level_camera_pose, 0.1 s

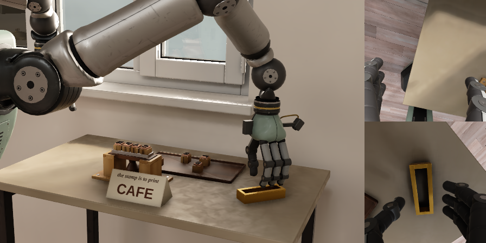R 197 402 1124, 0 100 -4, 39 -4 -92, 60, tips 0 -42 145, 23 36 147, 0 35 147, -23 36 147. L -379 310 1431, 0 100 0, 98 0 -22, 126, tips 0 76 145, 23 -74 147, 0 -74 147, -23 -74 147. Camera 461, 0 24 97, 100 -2 0
R549600531500600496539496408060t500500500i500500500m500500500r500500500 L405578608500600500598500478126t500500500i500500500m500500500r500500500

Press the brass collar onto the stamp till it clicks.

R549600531501600496539496408057t500503500i500499500m500499500r500499500 L405577608500600500598500478126
